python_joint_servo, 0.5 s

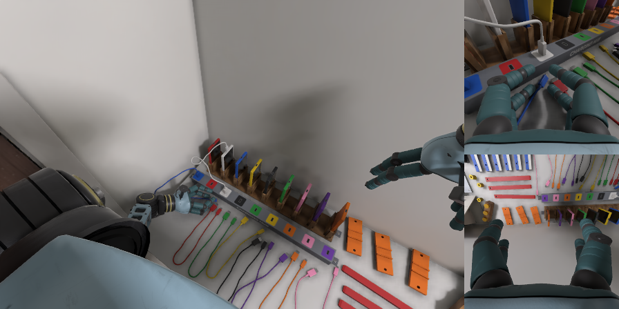R joints 94 36 -80 102 -84 101 157, 453 -110 427, 0 0 -100, 0 100 0, 112, tips 19 -66 131, 19 66 131, -19 66 131, -19 -66 131. L joints -10 8 35 59 94 -68 -29, 389 341 27, 77 -53 -36, -57 -82 0, 20, tips 19 18 131, 19 -18 131, -19 -18 131, -19 18 131. Torso joints 876. Base. Camera 115 44 771, 52 36 -78, 57 -82 0
right.servo_j([1.643, 0.621, -1.402, 1.774, -1.470, 1.765, 2.739])
right.gripper.move(0.112)
right.move_thumb(0.019, -0.066, 0.131)
right.move_index(0.019, 0.066, 0.131)
right.move_middle(-0.019, 0.066, 0.131)
right.move_ring(-0.019, -0.066, 0.131)
left.servo_j([-0.176, 0.148, 0.606, 1.034, 1.638, -1.187, -0.503])
left.gripper.move(0.020)
left.move_thumb(0.019, 0.018, 0.131)
left.move_index(0.019, -0.018, 0.131)
left.move_middle(-0.019, -0.018, 0.131)
left.move_ring(-0.019, 0.018, 0.131)
torso.move(0.876)
base.move(0.000, 0.000, 0.000)

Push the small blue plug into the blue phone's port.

right.servo_j([1.643, 0.622, -1.402, 1.775, -1.470, 1.765, 2.739])
left.servo_j([-0.180, 0.148, 0.600, 1.057, 1.632, -1.188, -0.482])
left.gripper.move(0.021)
left.move_thumb(0.019, 0.018, 0.132)
left.move_ring(-0.019, 0.020, 0.131)
